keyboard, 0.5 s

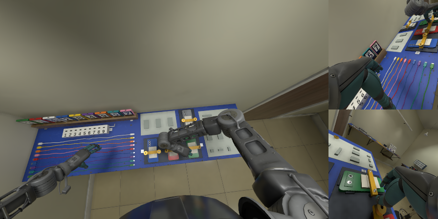R 143 814 12, 23 97 -11, 87 -26 -42, 29, tips 21 28 124, 23 72 126, 7 72 125, -10 40 66. L -423 709 -27, 0 100 0, -44 0 -90, 96, tips 15 12 123, 21 -106 124, 4 -106 125, -13 -107 122. Base. Head -9 69. Camera 864, 0 93 36, 100 0 0

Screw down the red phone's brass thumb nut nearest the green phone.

R> a18 s6 z4 thumb -5 -6 1
